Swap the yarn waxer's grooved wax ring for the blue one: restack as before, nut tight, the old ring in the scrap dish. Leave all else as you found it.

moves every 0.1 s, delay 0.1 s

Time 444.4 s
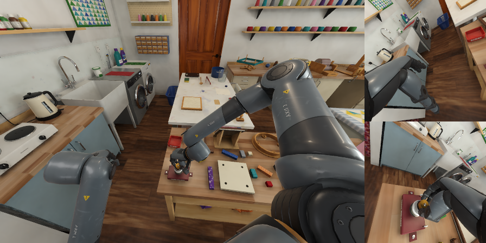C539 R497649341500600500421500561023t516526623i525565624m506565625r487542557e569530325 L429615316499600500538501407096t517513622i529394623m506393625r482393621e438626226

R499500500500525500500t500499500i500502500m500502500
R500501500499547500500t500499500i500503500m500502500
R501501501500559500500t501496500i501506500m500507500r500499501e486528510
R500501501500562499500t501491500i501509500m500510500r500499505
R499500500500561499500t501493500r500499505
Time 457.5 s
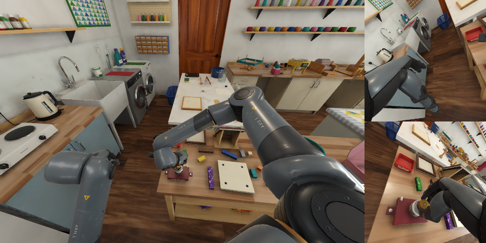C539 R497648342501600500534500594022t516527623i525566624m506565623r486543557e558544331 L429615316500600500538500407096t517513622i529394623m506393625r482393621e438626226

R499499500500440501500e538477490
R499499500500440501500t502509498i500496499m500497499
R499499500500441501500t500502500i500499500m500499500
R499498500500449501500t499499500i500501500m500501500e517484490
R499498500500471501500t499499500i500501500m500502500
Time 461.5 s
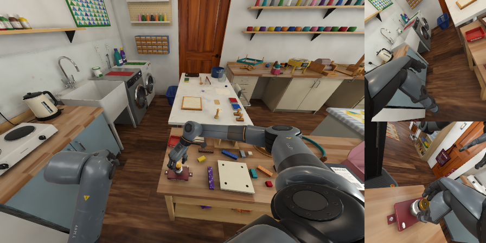C539 R498649341502600499410501457043t517517624i526576625m506576625r487541566e591572315 L429615316500600500538500407096t517513622i529394623m506393625r482393621e438626226

R498499498501539501500t500513500i499488500m500488500
R499500498501534500500t500504499i500498499m500499499
R499499499501527500500t501507498i500497499m500497498r500500498
R500499500501514501500t502511496i500496498m500495497r500500497
R499499500500504501500t501514496i499493499m500493498
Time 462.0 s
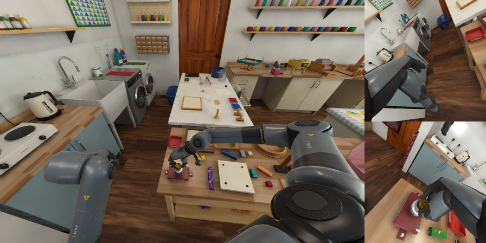C539 R498648341501600500402500520024t517527623i525568624m506568624r487541565e597564313 L429615316499600500538500407096t517513622i529394623m506393625r482393621e438626226

Rr500500497
Rt501512497r500500497
R499500499500494500500i500494499
R500500499500481500500r500500497
R500500500500470500500
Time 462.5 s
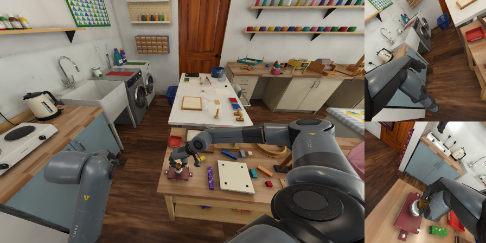C539 R497648341500600500400500509022t517528623i525567624m506566623r487541561e596566313 L429615316499600500538501407096t517513622i529394623m506393625r482393621e438626226

R500500500500465500500t502514497i499493499m500494499r500501497
R500500500500457500500
R501500499500447500500
R501500499500440501500i499493498r500501499
R501501499500439500500
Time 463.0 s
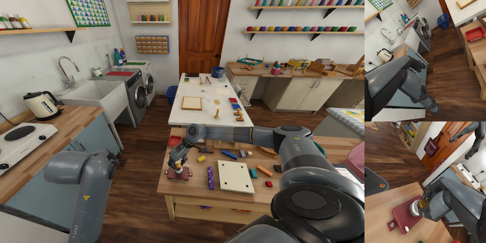C539 R498648341499600500428500431022t517528623i525567625m506566624r487542558e584575319 L429615316499600500538501407096t517513622i529394623m506393625r482393621e438626226

R501501499500439500500
R502500499500439500500
R502500500501439499500
R502501500501439499500
R502501500501439499500 L501499499
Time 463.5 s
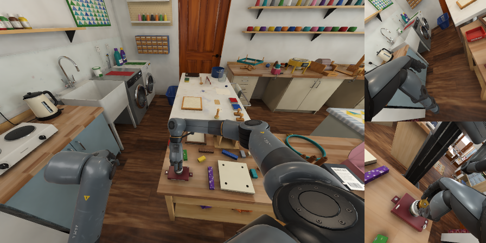C539 R498648342499600500520500402022t517528623i525566624m506566624r486542557e559574327 L429616316499600500538500407096t517513622i529394623m506393625r482393621e438626226

R502501500501439499500
R502501500501439500500
R502501500501439500500
R503501500501439500500
R502501501501438500500
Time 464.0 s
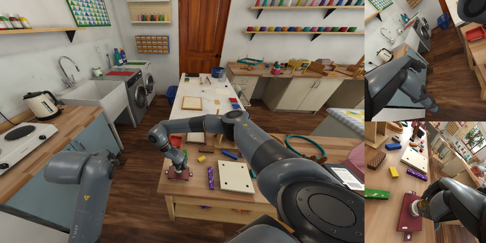C539 R498648342499600499597500475022t517527623i525566624m506565624r486542557e549565330 L429615316499600500538500407096t517513622i529394623m506393625r482393621e438626226

R502501501501438500500
R502500501501439501500
R502500501501439501500
R501501501501439501500
R500500501501439501500
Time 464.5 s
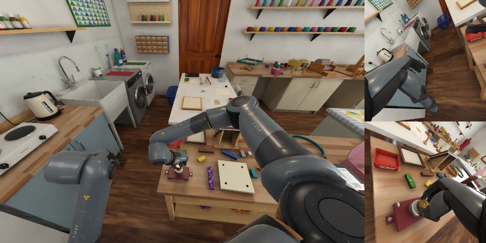C539 R497648342500600500563500577022t517527624i525566624m506565624r486542557e556551331 L429615316500600500538500407096t517513622i529394623m506393625r482393621e438626227

R500500501500439501500t500515496
R500500501500439501500
R500500500500439501500t500512497i500495499m500497499
R500500500500438501500t500505499i500498500m500498500
R500500500500440502500t501500500i500501500m500501500
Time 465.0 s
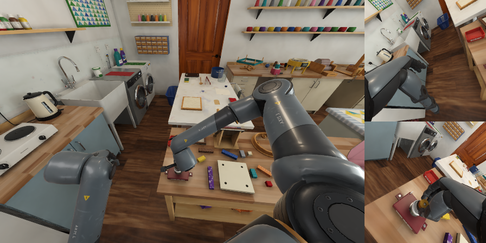C539 R497648341501600500459501591022t517527623i525566624m506565624r486542557e573538326 L429615316500600500538501407096t517513622i529394623m506393625r482393621e438626227

R500500500500459502500t501499500i500501500
R500500500499482501500t500498500i500502500m500502500
Rt499498500i500502500m500502500
Rt499496500i500504500m500505500
Rt499491500i501508500m500509500r500499504
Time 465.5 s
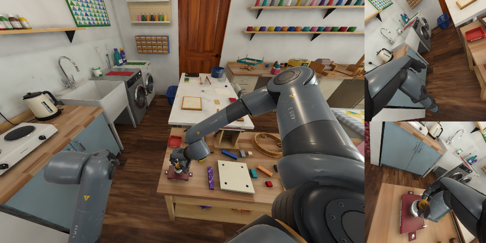C539 R497648341501600500421501561028t517524624i526569625m506568624r486542557e575533324 L429615316500600500538500407096t517513622i529394623m506393625r482393621e438626226

Rt500493500r500498506
R500499500t500496500r500498507
Rr500499505
R499499499r500500504
R500500499
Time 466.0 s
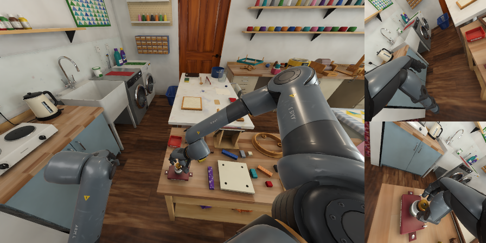C539 R497648341500600500421500561043t517517624i526576625m506576624r487540565e574533324 L429615316499600500538500407096t517513622i529394623m506393625r482393621e438626226

hold
R501500500
R500500500500510500500
R500500500500532500500e502517503
R500500500500552500500
